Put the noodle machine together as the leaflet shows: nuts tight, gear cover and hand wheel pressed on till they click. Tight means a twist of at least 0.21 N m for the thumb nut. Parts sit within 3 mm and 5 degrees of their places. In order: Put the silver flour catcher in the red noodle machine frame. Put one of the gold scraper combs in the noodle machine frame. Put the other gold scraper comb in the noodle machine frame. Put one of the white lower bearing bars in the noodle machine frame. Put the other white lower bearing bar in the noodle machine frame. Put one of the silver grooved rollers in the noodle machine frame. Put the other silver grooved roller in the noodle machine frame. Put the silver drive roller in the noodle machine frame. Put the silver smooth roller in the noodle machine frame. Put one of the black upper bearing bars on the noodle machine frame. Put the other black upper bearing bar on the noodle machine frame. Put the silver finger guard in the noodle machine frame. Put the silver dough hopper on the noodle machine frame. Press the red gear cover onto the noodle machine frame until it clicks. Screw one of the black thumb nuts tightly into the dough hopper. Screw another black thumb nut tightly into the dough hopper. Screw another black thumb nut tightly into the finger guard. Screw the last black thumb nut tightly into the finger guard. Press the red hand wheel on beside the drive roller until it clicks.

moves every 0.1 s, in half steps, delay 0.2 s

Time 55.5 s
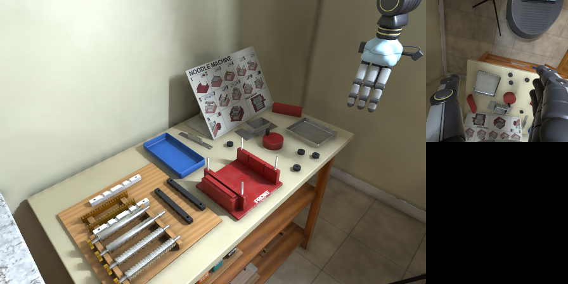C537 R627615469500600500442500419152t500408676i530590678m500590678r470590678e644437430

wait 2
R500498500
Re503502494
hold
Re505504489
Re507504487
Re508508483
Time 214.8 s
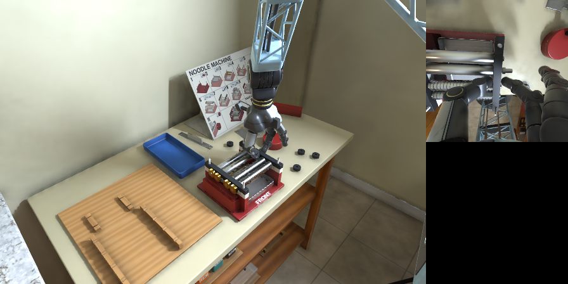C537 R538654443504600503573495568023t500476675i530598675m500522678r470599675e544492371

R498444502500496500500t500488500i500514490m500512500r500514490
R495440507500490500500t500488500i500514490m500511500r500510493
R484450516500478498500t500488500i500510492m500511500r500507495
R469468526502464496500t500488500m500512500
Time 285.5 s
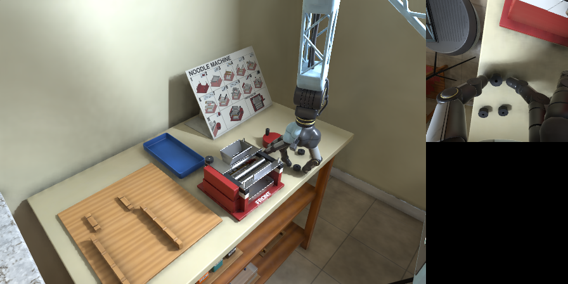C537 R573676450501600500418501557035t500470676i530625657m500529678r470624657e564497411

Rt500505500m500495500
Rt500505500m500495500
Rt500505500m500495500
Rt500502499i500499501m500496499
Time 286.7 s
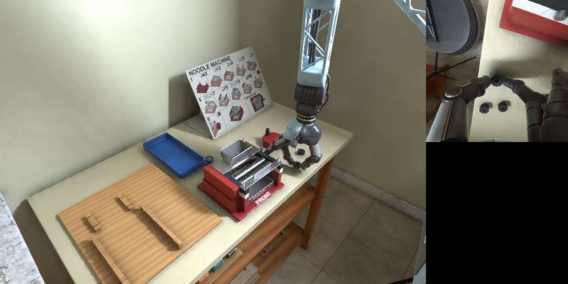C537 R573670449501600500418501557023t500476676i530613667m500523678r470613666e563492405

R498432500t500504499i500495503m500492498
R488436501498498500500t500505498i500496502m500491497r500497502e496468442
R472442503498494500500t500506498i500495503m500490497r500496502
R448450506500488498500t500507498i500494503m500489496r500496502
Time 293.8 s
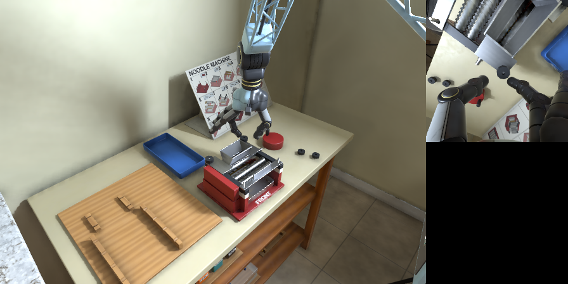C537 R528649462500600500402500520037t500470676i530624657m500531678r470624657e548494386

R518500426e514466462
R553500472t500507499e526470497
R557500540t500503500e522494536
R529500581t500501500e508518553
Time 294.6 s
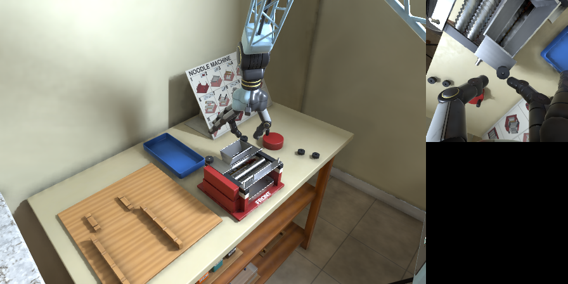C537 R525649463500600500402500520036t500470676i530624657m500529678r470624657e546495385

R520500423
R553500470t500508498e523472493
R557500540t500503499e518496532
R529500583t500501500e506520552
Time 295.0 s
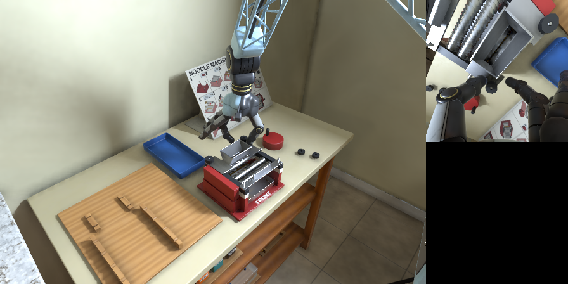C537 R524648450500600501402500520037t500468676i530624657m500528678r470624657e548490379

R480500575e486534536
R445502528m500492498e474532503
R443498460m500498499e478506464
R473500416e492482447
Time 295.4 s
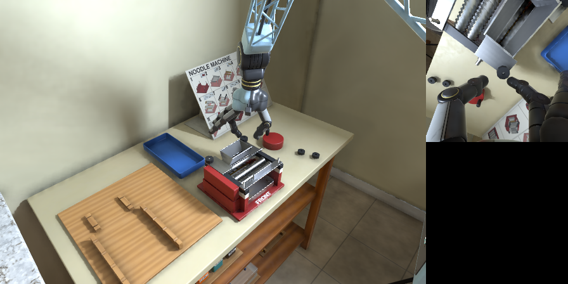C537 R526649463500600500402500520036t500469676i530624657m500529679r470624657e546495385

R518500424e514466462
R553500470t500507498e526470497
R557500542t500503499e522494536
R529500583e508520553
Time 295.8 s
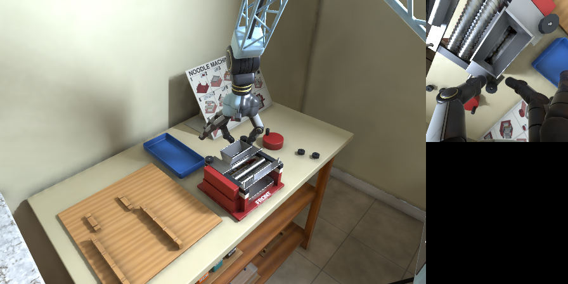C537 R524648450500600500402500520037t500468676i530624657m500528678r470624657e548490379

R480500575e486534536
R444500526t500499500m500492499
R443498460m500498500
R469500421
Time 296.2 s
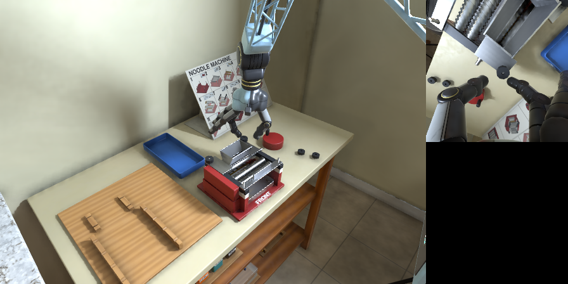C537 R526648463500600500402500520036t500470676i530624657m500529678r470624657e546495385

R501500438t500505499
R522502478t500509499
R523502504t500504500
Rt500501500
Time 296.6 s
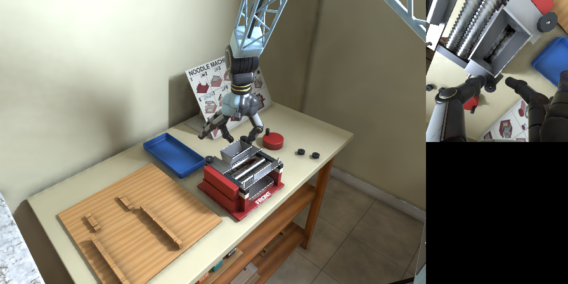C537 R522648452500600501402500520037t500467676i530624657m500528678r470624657e547492379

R500498498
hold
R506500499
R521502490e503494494
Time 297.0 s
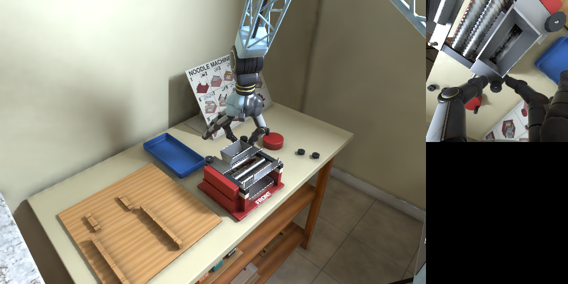C537 R524648452500600500402500520035t500470676i530624657m500528678r470624657e547491380

R531502491
R532500535
R516498579
R480500577
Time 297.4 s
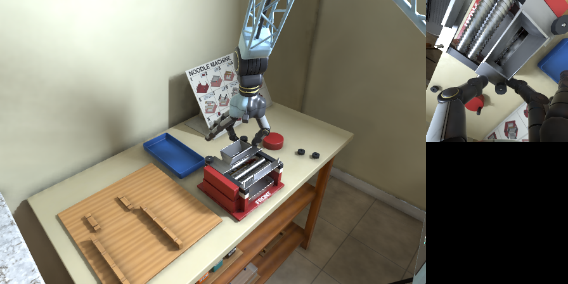C537 R528649451500600500402500520036t500469676i530624657m500529678r470624657e549490381

R445502530m500492498
R441500458m500498499e474508463
R473500416e488484443
R520500423t500505499e512468461
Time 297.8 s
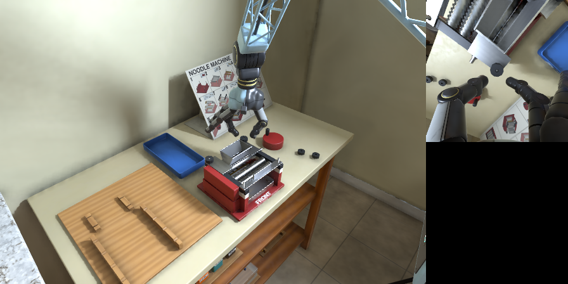C537 R522649462500600500402500520037t500468676i530624657m500528678r470624657e546495383

R555500472t500508499e526472497
R557500542t500503499e522494536
R529500583t500501500e508518553
R480500575e486534536
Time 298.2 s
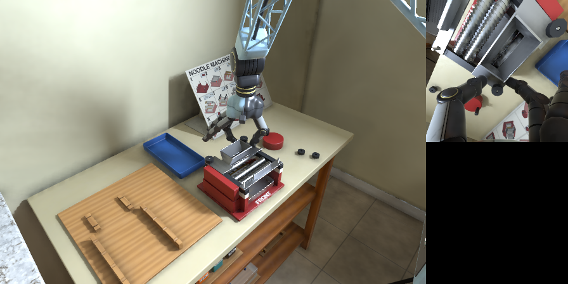C537 R528649451500600500402500520036t500469676i530624657m500529678r470624657e549491381

R444502526m500492499
R443498458m500498500
R473500418
R518500426
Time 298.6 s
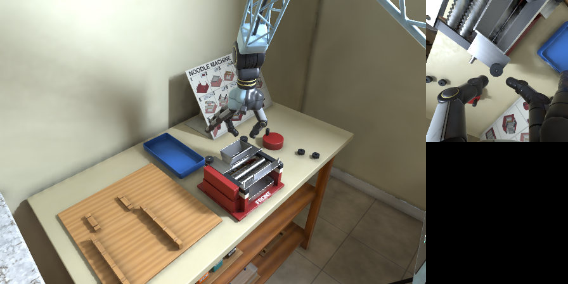C537 R522649461500600500402500520036t500469676i530624657m500528678r470624657e546495383

R553500472t500507498e523472493
R557500540t500503499e518496532
R529500581t500501500e506520552
R480500575e486534536
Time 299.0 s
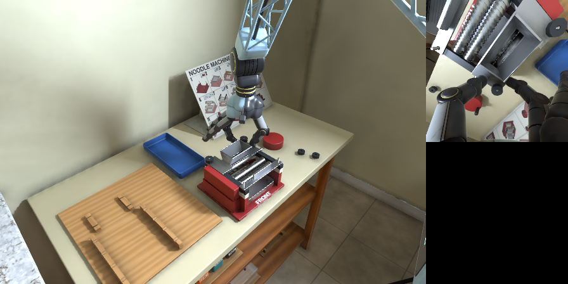C537 R528649451500600500402500520036t500469676i530624657m500529678r470624657e549491381

R445502528m500492498
R443498460m500498500
R473500416
R518500426
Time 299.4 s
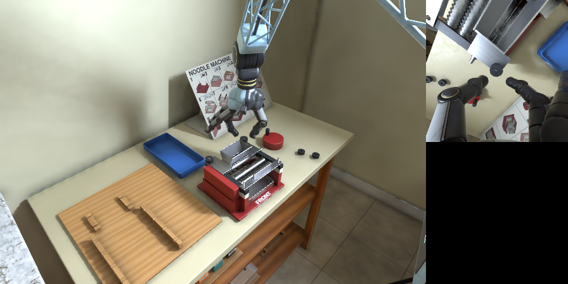C537 R524649463500600500402500520036t500469676i530624657m500529678r470624657e546495385

R553500470t500507498e523472493
R557500540t500503499e520496532
R529498581t500501500e506520552
R480500575e486534536
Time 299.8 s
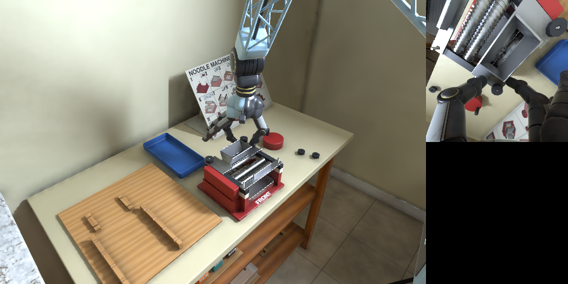C537 R528649451500600500402500520036t500469676i530624657m500529678r470624657e549491381

R445502528m500492498e472532503
R443498460m500498499e478506464
R473500416e492480447
R518500426e514466462
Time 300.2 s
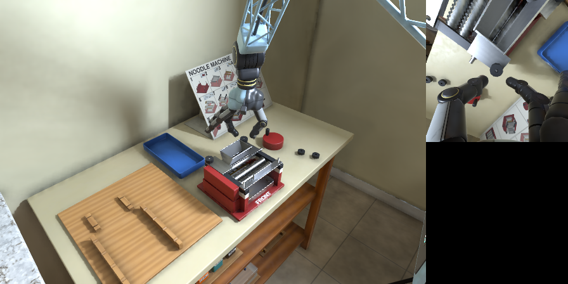C537 R522649462500600500402500521036t500469676i530624657m500528678r470624657e545495383

R553500472t500507498e526472497
R557500540t500503499e522494536
R529500581e508518553
R480500575e486534536
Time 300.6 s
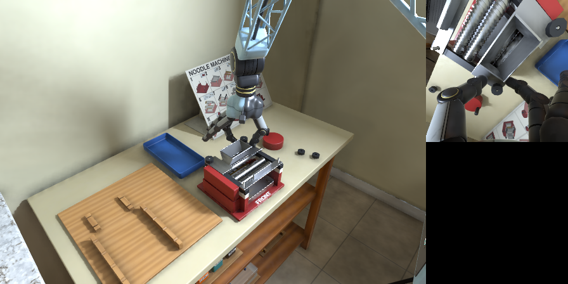C537 R528649451500600500402500520036t500469676i530624657m500529678r470624657e549491381

R445502528m500492499
R443498460m500498500
R473500416
R518500424
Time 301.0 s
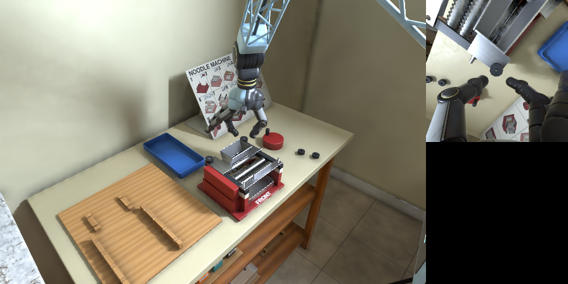C537 R522649462500600500402500521036t500469676i530624657m500528678r470624657e545495383

R553500468t500507499e523472493
R557500540t500502500e518496532
R529500581e505520550
R478500577e486534536
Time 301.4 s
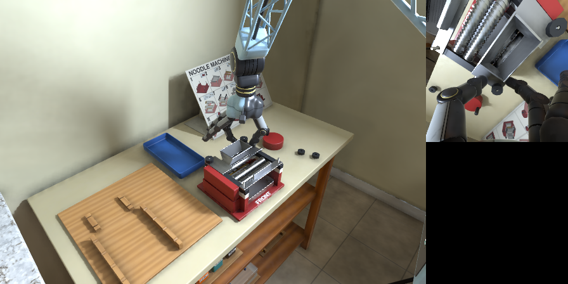C537 R528649451500600500402500520036t500469676i530624657m500529678r470624657e549491381

R445502530m500492498e474532503
R443498460m500498500e478506464
R471498419e490482447
R502498441
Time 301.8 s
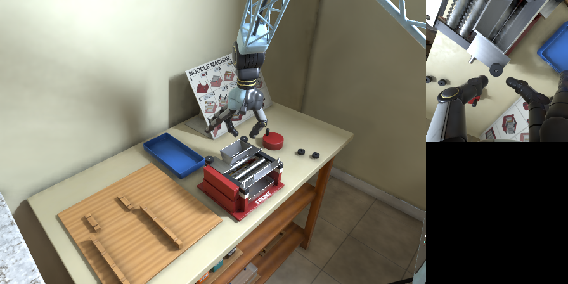C537 R522649462500600500402500521036t500469676i530624657m500529678r470624657e545496383

R523500489500496500500t500508498
R527502523500480500500t500503499
R515500527500464500500
R503500512500454500500
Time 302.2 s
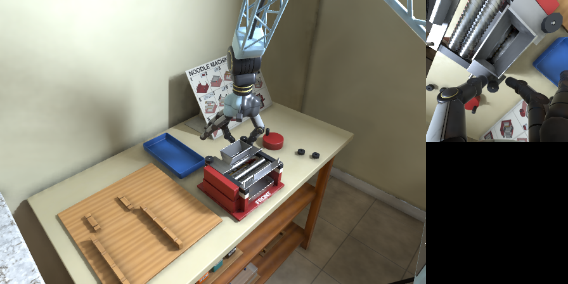C537 R524649454501600500401500517036t500469676i530624657m500529678r470624657e547492381

R500500504500458500500
R500500502500474500500
hold
hold
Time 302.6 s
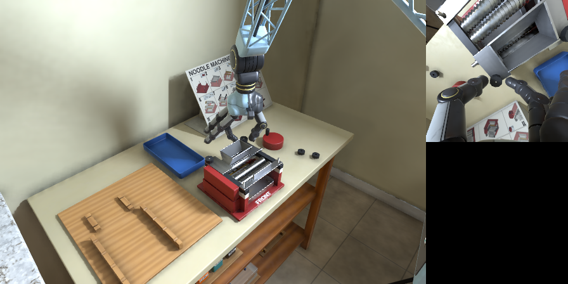C537 R525649456500600500401500487036t500469676i530624657m500529678r470624657e551491386

hold
R502500500t500502500m500497500
R502502500t500505500m500494500
hold
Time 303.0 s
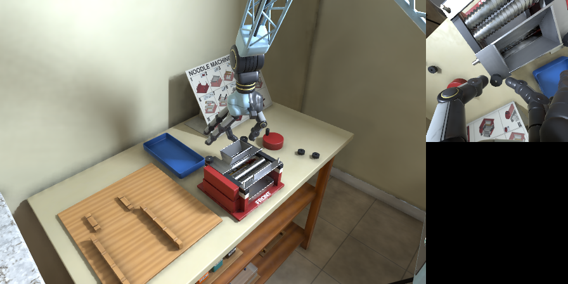C537 R525649456500600500401500486036t500469676i530624657m500528678r470624657e551491386

R500498500t500505500m500494500
Rt500505500m500494500
Rt500500501m500499499
Rt500509497i500497503m500485494r500497502
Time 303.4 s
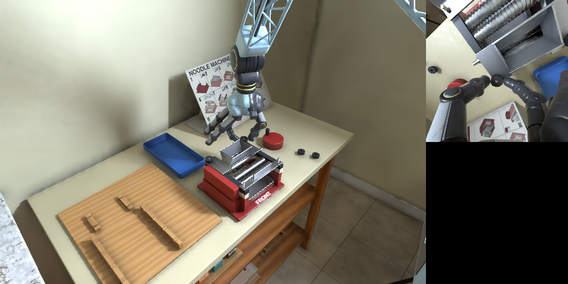C537 R525649456500600500401500486025t500474676i530624657m500523679r470624657e551491386

R502500500500502500500t500519492i500493506m500471486r500493506
R502500500500514500500t500526488i500493506m500461480r500492506e491506493
R500498500500528500500i500492506r500492506
R500498500500534500500i500492506m500461480r500492506
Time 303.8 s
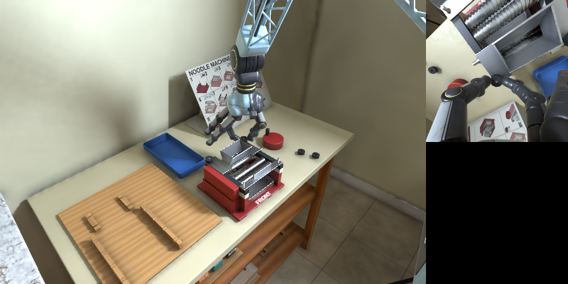C537 R525649456500600500401500490021t500476675i530619662m500521677r470619662e550491385

R500498500500536500500t500525489i500492506r500492505
R500498500500536500500i500492505r500492505
R500498500500532500500i500492505r500492505
R500498500500520500500i500492505r500492505
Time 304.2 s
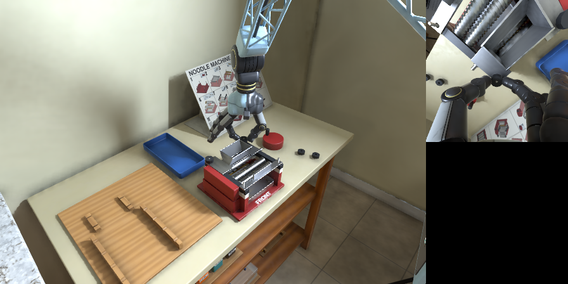C537 R525649456500600500401500515021t500476675i530610669m500521677r470609668e548493383

Ri500492505r500492504
R500498498r500491504
hold
R500498496500504500500
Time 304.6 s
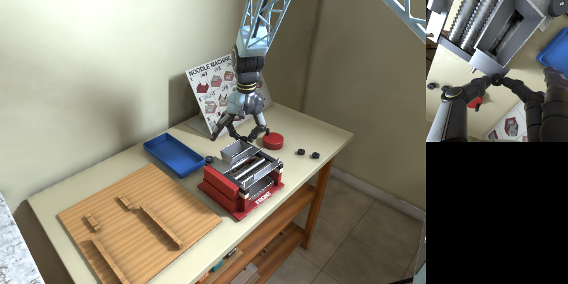C537 R525649457500600500403500524020t500476675i530601674m500520677r470599674e547493383

R500498496500516500500m500462481r500498502e491506487
R500498496500528500500
R500498496498534500500
R500498496498536500500
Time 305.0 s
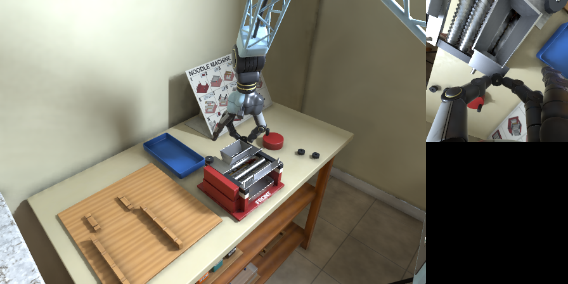C537 R525649457500600500406500534020t500476675i530599675m500520677r470596676e546494381

R500500498500536498500
R500500498500536498500
R500500500500536500500e484512484
R502500500500534500500
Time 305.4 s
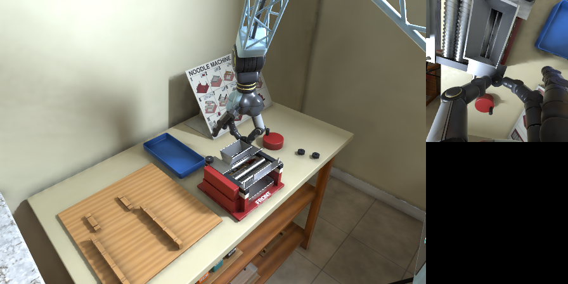C537 R525649456500600500418501557020t500477675i530599675m500520677r470595677e543496378

R500500500500522500500
R500500500
hold
hold
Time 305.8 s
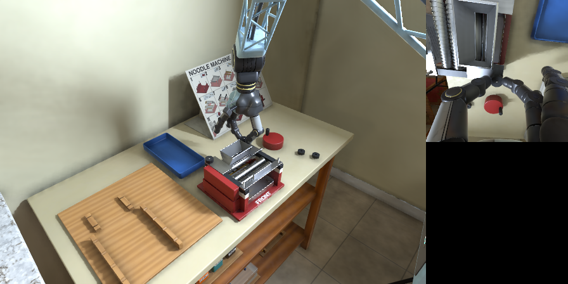C537 R525649456500600500428500569020t500477675i530599675m500520678r470595677e541497376

Rt500512496m500480492
R502502500t500499500m500499500
Rm500501500
R500500500
Rt500499500
Rm500500499
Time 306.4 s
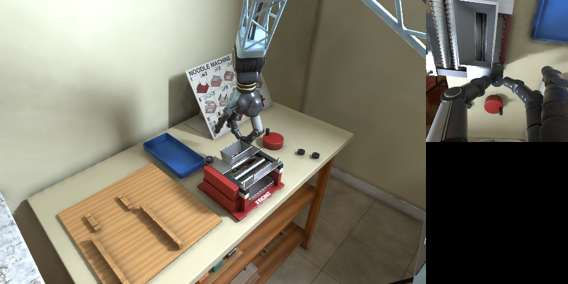C537 R525649456500600500428500569024t500475675i530599675m500523678r470595677e541497376

Rt500495500i500502499m500504500r500502499
Rt500491500i500513492m500509500r500515491
R502496500t500491500i500514491r500519489
R504490500t500495501i500514491m500505500r500519488
R510484501t500499501i500513490m500501500r500516489
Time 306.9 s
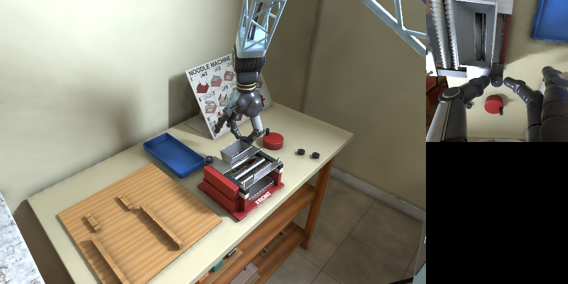C537 R525649456500600500428500569035t500469675i530606671m500528678r470602673e541497376

R518480502i500511491r500511491
R535480504t500501500i500505495r500507494
R549484505i500505496r500504497
R561490506i500505496
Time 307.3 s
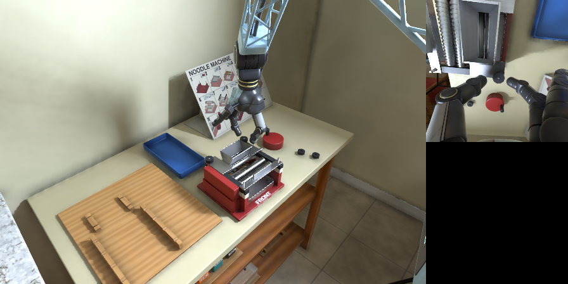C537 R528645456500600500428500569041t500467676i530619662m500531678r470621660e544493376

R567496507r500501499e522482518
R569502509500498500500i500504496e522486522
R569506509500494500500e525486527
R574516512500482500500e531490541
